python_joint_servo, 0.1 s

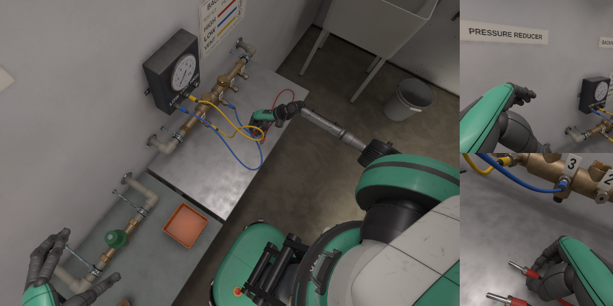R joints -6 42 4 76 76 -47 -23, 419 -423 15, -2 33 -94, 100 1 -2, 2, tips 16 34 124, 16 58 125, 7 45 62, -10 43 56, -22 42 51. L joints 14 54 13 121 89 -59 26, 457 224 488, 21 -73 -65, -91 9 -40, 96, tips 15 12 123, 21 -106 124, 4 -106 125, -13 -107 122, -28 -104 102. Torso joints 407. Base. Camera 273 119 990, 17 -37 -91, -83 -55 7
right.servo_j([-0.106, 0.726, 0.072, 1.335, 1.323, -0.820, -0.394])
right.gripper.move(0.002)
right.move_thumb(0.016, 0.034, 0.124)
right.move_index(0.016, 0.058, 0.125)
right.move_middle(0.007, 0.045, 0.062)
right.move_ring(-0.010, 0.043, 0.056)
right.move_little(-0.022, 0.042, 0.051)
left.servo_j([0.253, 0.936, 0.235, 2.112, 1.557, -1.037, 0.453])
left.gripper.move(0.096)
left.move_thumb(0.015, 0.012, 0.123)
left.move_index(0.021, -0.106, 0.124)
left.move_middle(0.004, -0.106, 0.125)
left.move_ring(-0.013, -0.107, 0.122)
left.move_little(-0.028, -0.104, 0.102)
torso.move(0.407)
base.move(0.000, 0.000, 0.000)

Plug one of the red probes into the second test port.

right.servo_j([-0.038, 0.692, 0.102, 1.188, 1.482, -0.911, -0.515])
right.gripper.move(0.000)
right.move_thumb(0.018, 0.044, 0.122)
right.move_index(0.017, 0.051, 0.123)
right.move_ring(-0.011, 0.042, 0.056)
right.move_little(-0.021, 0.042, 0.051)
left.servo_j([0.257, 0.937, 0.230, 2.111, 1.556, -1.036, 0.454])
